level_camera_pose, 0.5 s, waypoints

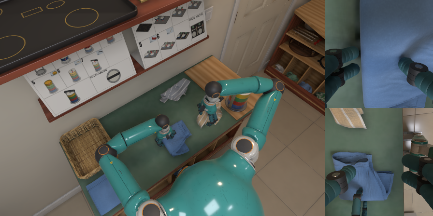R 200 944 573, 0 100 1, 54 0 -84, 55, tips 0 -37 145, 12 35 146, -12 36 146. L -7 1116 526, 8 100 5, 87 -9 48, 47, tips 0 32 145, 12 -32 146, -12 -31 146. Base. Camera 1148, -2 83 56, 100 3 0
R550736393500600501554500416055t500500500i500500500m500500500 L498779382508600505587491548047t500500500i500500500m500500500 B500500500

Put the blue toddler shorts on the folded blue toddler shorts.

R550736393500600499554499416055 L498781382507600505587492549042t500497501i500503500m500503500
